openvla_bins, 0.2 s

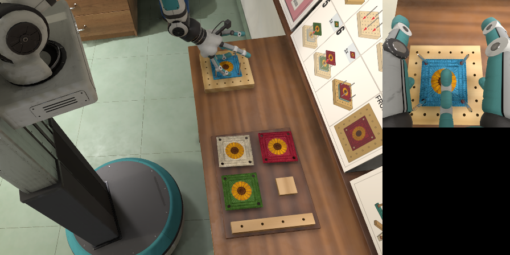R 144 -269 1169, 73 29 61, -48 86 17, 98, tips 0 -93 146, 86 -28 147, 43 59 147, 3 -4 135, -68 -22 147. Camera 1755, -6 -52 -85

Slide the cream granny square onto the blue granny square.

128 141 100 128 129 129 157 128 128 128 128 128 128 128 128 128 128 128 128 128 128 128
